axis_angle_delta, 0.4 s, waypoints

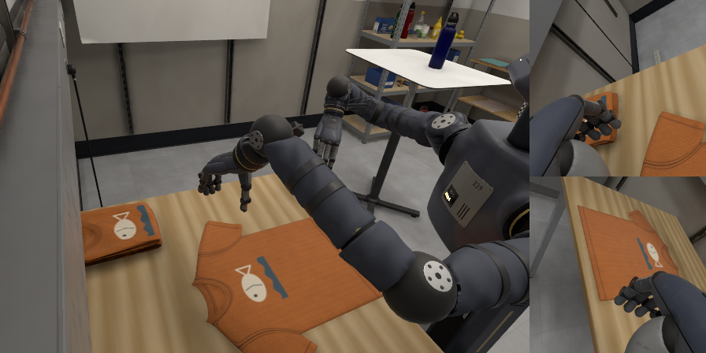R 392 -236 139, 0 0 -100, 22 98 0, 73, tips 15 3 125, 21 91 125, 4 90 125, -12 92 122, -27 92 108. L 665 51 195, 0 0 -100, -76 65 0, 73, tips 15 -3 125, 21 -91 125, 4 -91 125, -12 -92 122, -27 -92 108. Base. Camera 628 625 637, -5 -83 -55, -99 -1 11

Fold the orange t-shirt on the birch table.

right position: 0.6 10.6 -1.0; rotation: 0.01 0.00 1.00 28.5; gripper: 7.2; thumb: 0.0 0.0 0.0; index: 0.0 0.0 0.0; middle: 0.0 0.0 0.0; ring: 0.0 0.0 0.0; little: 0.0 0.1 0.0
left position: 2.0 2.1 -4.4; rotation: 0.00 0.00 -1.00 15.1; thumb: 0.0 0.0 0.0; index: 0.0 0.0 0.0; middle: 0.0 0.0 0.0; ring: 0.0 0.1 0.0; little: 0.0 -0.1 0.0
base: 0.0 0.0 0.0
